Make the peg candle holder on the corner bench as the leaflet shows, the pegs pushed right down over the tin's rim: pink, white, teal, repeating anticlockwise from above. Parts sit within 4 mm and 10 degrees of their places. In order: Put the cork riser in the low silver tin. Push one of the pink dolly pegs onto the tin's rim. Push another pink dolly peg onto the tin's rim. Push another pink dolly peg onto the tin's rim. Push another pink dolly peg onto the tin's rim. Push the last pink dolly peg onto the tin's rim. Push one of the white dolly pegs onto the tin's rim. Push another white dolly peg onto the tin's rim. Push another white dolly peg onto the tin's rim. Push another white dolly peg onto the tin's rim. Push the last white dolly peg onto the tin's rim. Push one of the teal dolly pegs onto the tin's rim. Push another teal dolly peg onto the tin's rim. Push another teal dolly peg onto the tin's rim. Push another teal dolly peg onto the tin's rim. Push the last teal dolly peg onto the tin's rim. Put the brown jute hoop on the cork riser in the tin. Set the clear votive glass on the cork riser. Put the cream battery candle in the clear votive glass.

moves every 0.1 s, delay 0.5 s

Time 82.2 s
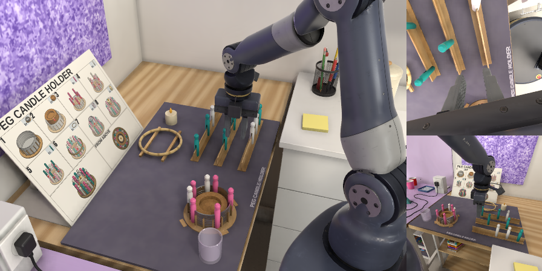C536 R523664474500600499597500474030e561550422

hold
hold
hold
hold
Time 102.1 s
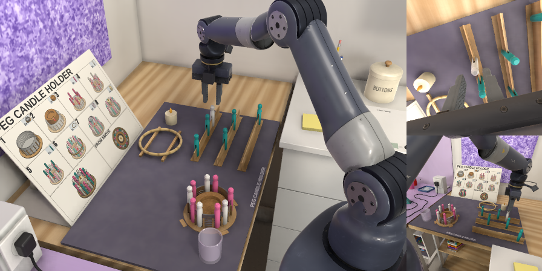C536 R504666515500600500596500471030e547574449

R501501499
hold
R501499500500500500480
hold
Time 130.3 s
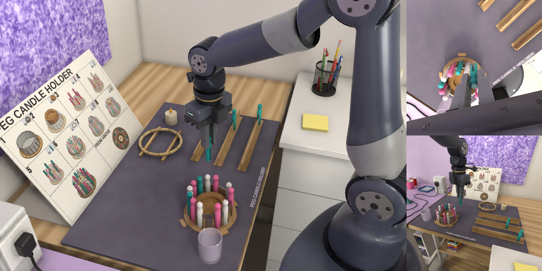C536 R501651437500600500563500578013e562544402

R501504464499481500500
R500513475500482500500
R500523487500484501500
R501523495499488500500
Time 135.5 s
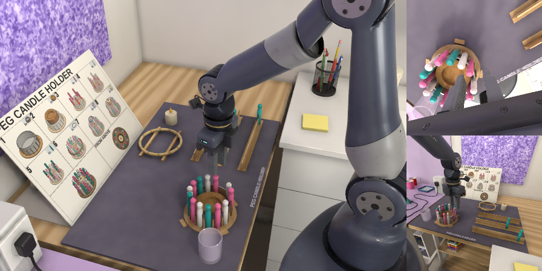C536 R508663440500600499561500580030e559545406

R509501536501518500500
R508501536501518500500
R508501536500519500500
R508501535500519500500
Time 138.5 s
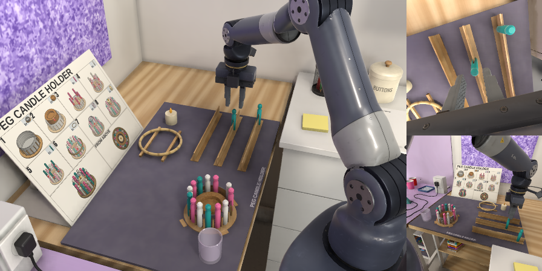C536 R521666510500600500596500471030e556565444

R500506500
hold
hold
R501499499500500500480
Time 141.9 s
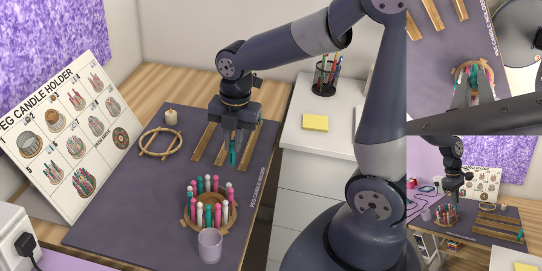C536 R515651434500600500593500463013e573541395

R500511500500500501500
hold
hold
hold
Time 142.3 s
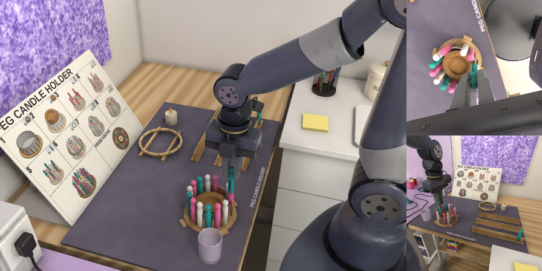C536 R514657417501600500592499461013e571541393

hold
hold
R500500501
hold
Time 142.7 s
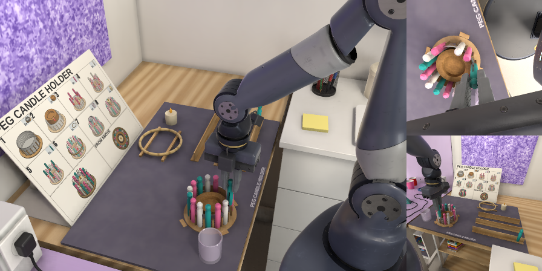C536 R514661416500600500592500461013e570541394

R501500501
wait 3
R501502501
R501505501
R501508501
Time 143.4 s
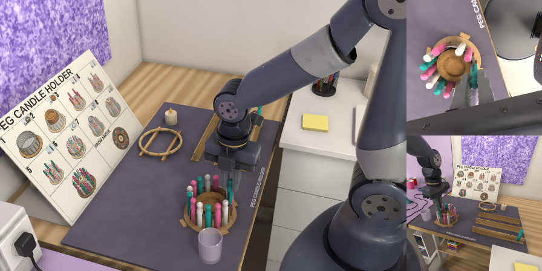C536 R514661417500600500592500461013e569541394

R501509501
R500512501
R500516500
R501520500
R501521500
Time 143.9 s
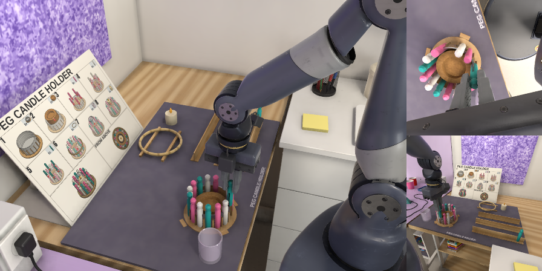C536 R514663417500600500592500461013e568542395

R501516501
R500510501
hold
R500503500
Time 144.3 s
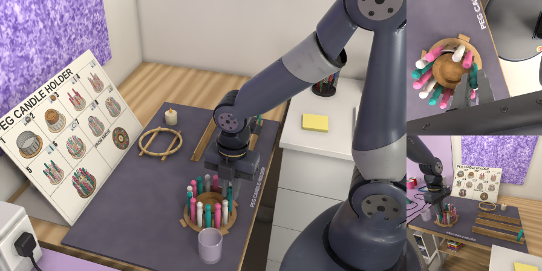C536 R514670417500600500592500461013e562543398

hold
hold
R501503500500500500514
R501503500500500500511
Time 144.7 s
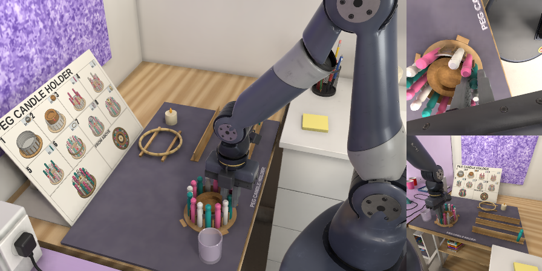C536 R514675417500600500592500461013e558545399

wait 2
R500494500
R500487500
R502478505
R505470514500499500500
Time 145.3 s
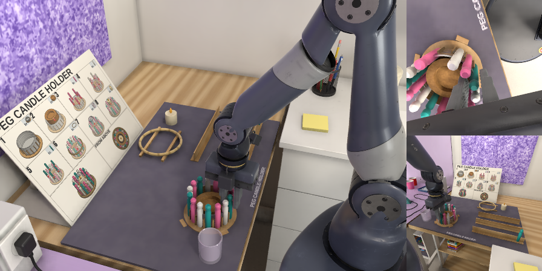C536 R514676417500600500592500461024e557545400

R509474527500499500506
R513487541500499500500
R515497550500499500500
R516501552500499500500
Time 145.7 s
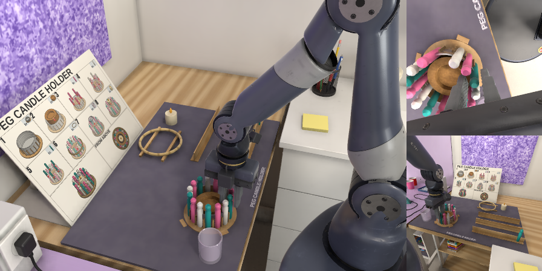C536 R514672417500600500592500461024e562543398

R516500552501498499500
R516500553501498499500
R516500553
R516501553501499500500
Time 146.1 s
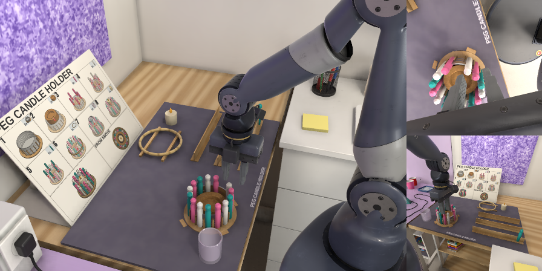C536 R518663431499600500593500462030e567542400

R516501553501498500500
R516502553
R516502552500499499500
R516503553500498499500
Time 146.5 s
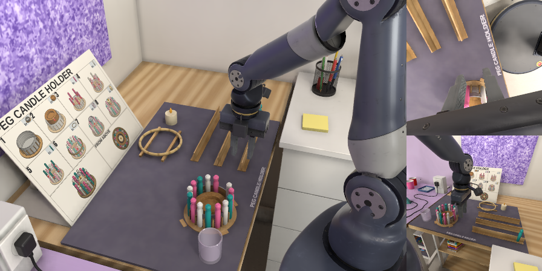C536 R524663454500600500593500464030e565545411

R516503553501498500500
R516503552
R516502552501499500500
R515502551501498500500
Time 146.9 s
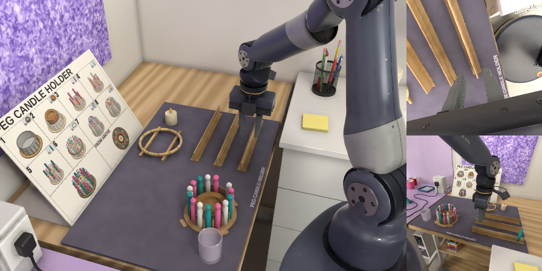C536 R531664477499600500594500466030e564550424

R513502543
R509501530
R505500516501499500500
R502500506
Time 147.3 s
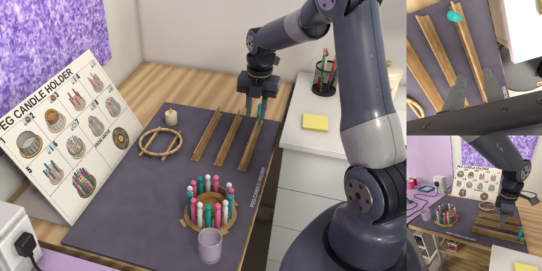C536 R537665500500600500595500468030e565557438

hold
hold
hold
R501499499
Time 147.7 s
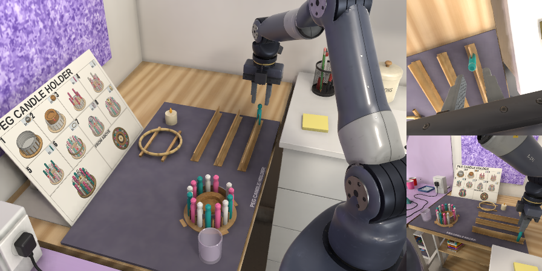C536 R542666517499600500595501470030e566564447

hold
R501499498
hold
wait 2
R500507499
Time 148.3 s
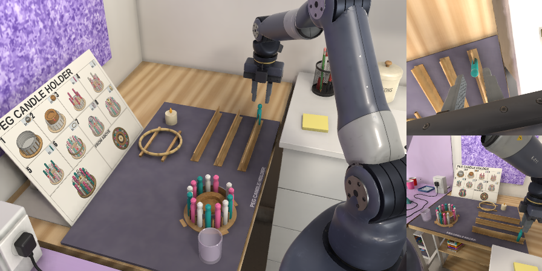C536 R542666517499600500595501470030e566564447

R500515499499500499500
R500520499
R500519500500500500500
R500513500
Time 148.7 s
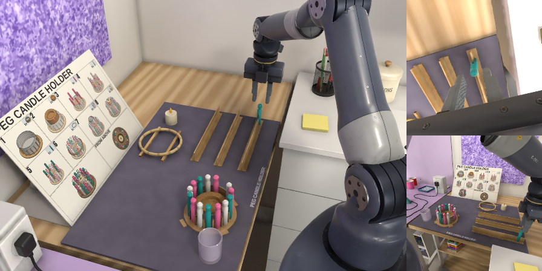C536 R542666517499600500595501470030e566564447

R501506500
R501501499
hold
hold
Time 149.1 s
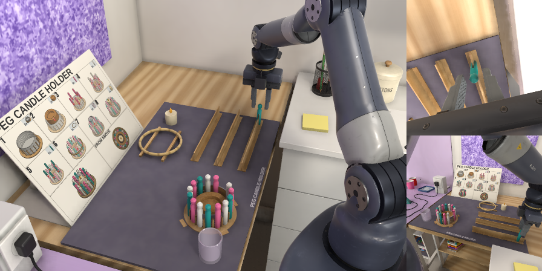C536 R542675517500600499595500470030e565567450

R500499499500500500480
hold
hold
hold
hold
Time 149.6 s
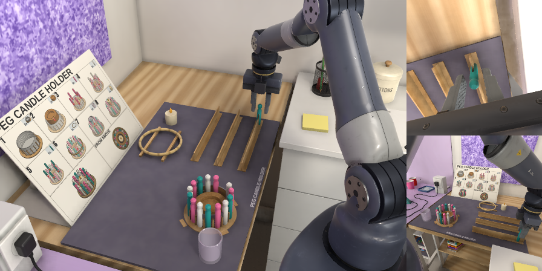C536 R542676517500600500595500470030e564568451

hold
R501498500500500500497
R501492499500500500497
R500482499500500500506
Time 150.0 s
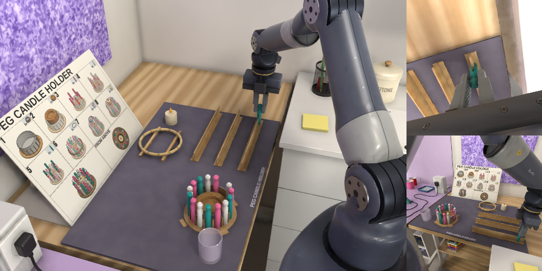C536 R542676517500600500595500470013e564568451

R500468499500498500500
R500458498500495500500
R499453494500490500500
R496457486500485500500
R490472471500484500500
R484489456500485500500
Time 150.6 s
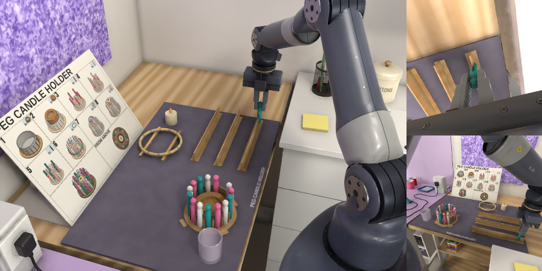C536 R542670517500600499596500470013e565565448

R481498449500485500500
R481500449499485500500
R481500449499485500500
R482500449499485501500
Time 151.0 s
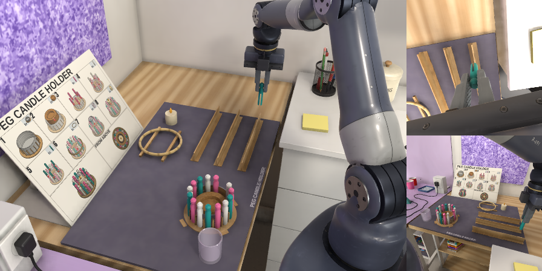C536 R541652513500600500599500487013e567557438

R482500450500485501500
R482500450500485500500
R482500449499485500500
R482500450499485500500
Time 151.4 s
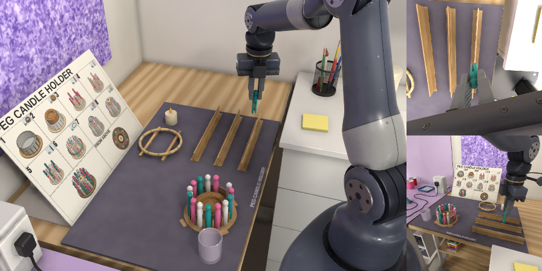C536 R532651491501600500599499510013e566549423

R481499450499484500500
R481499450499484501500
R481500450499484501500
R482502452500484500500
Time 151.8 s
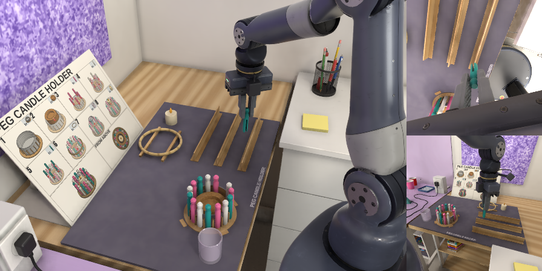C536 R525651469500600501595499532013e567544410

R486511461500484500500
R490521472499485501500
R494523486499489501500
R498519496499493500500
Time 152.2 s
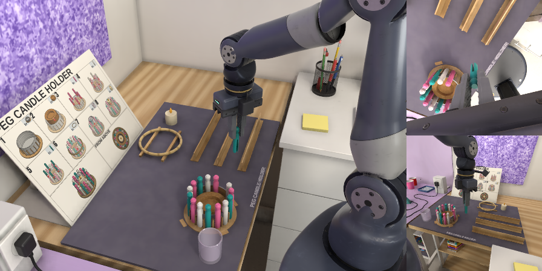C536 R517651447500600500584500554013e569542400

R501511500499496500500
R501504501
hold
hold
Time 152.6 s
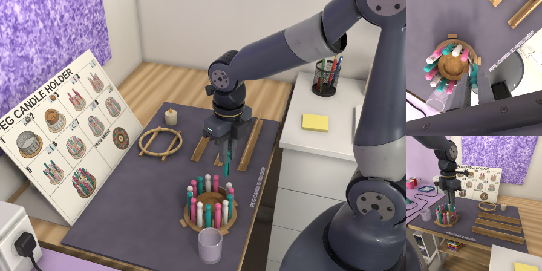C536 R511658431500600500569500573013e566542399

hold
hold
R500500501
hold
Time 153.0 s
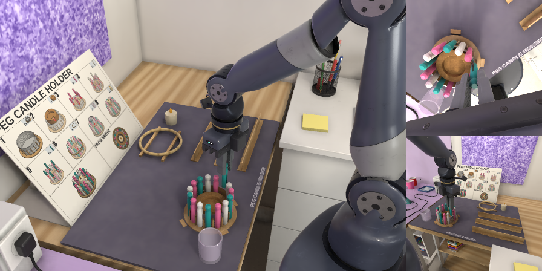C536 R511661431500600499566501575013e564543400

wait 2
R500502500501500500500
R499505500501499500500
R499507500
R500509500
R501513500
R501516500
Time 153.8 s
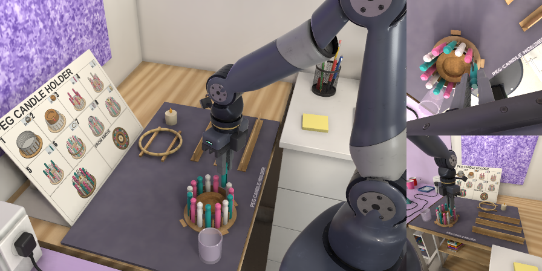C536 R511661432500600500566500575013e564543401

R501519500
R501520500
R501516501
R501509501
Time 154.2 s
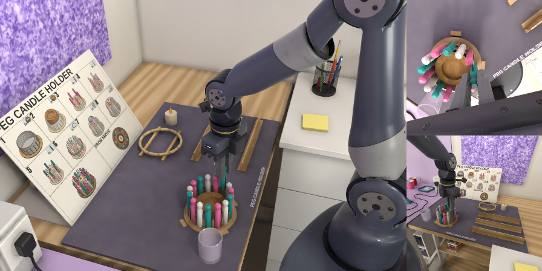C536 R510665431500600500565500576013e560544402

R501504500
hold
hold
R501502500500500499514
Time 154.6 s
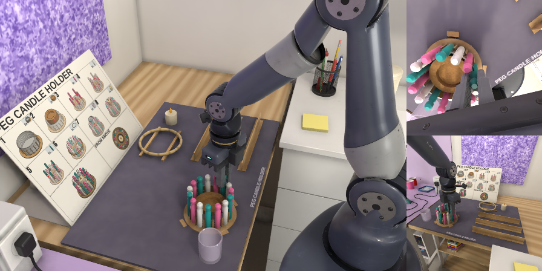C536 R511673431500600500565500576013e555547406

R501502500500500499511
R501502500500500500500
hold
R501495500
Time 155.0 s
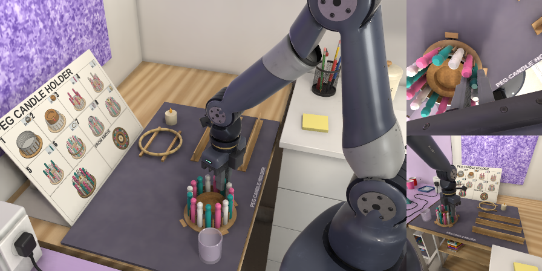C536 R510674432500600500565500576013e554547406

R500488500
R499479502500503500500
R497471506500507500500
R492474517500512500540
